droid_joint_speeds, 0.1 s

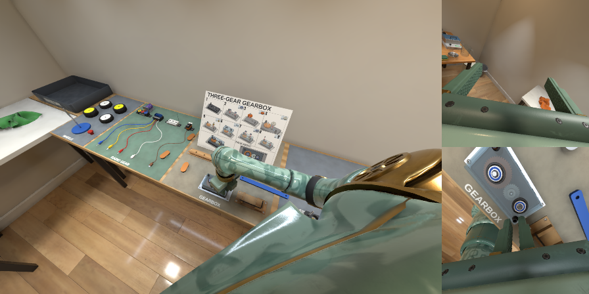R joints 15 31 -36 117 82 -132 -98, 331 -197 61, -1 1 -100, 20 -98 -1, 12. L joints 67 24 43 139 109 121 -59, 222 634 610, 32 95 -7, 91 -28 29, 110. Torso joints 426. Base. Head -31 48. Camera 106 -41 639, 57 -34 -75, -52 -85 0

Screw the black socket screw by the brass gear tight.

[-0.05, -0.08, 0.08, 0.00, 0.00, -0.14, -0.16, 0.89, -0.01, 0.00, 0.01, 0.00, 0.01, -0.01, 0.01, 0.00, 0.001, 0.000, 0.000, 0.00, 0.00, 0.00]
